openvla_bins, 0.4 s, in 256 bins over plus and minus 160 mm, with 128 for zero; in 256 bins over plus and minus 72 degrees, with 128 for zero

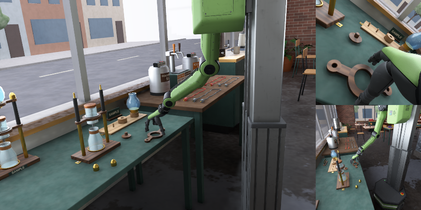R -16 150 1527, 7 96 28, -80 -12 59, 96, tips 15 -12 123, 24 106 124, 6 106 125, -10 40 66. Base. Camera 595, -7 -96 -28

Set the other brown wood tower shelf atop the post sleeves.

129 138 130 128 127 128 255 128 128 128 128 128 128 128 128 128 128 128 128 128 128 128
